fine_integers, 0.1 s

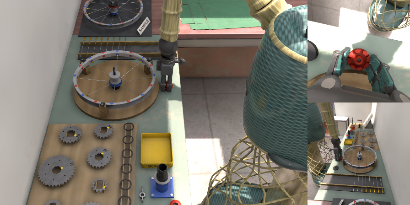R 527 -250 18, 0 0 -100, -10 100 0, 57. Base. Camera 375 949 1130, 12 -69 -72, -98 -18 0
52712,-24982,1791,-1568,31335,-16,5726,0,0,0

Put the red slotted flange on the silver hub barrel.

52719,-24997,2016,-1577,31334,-28,5157,2,1,-1
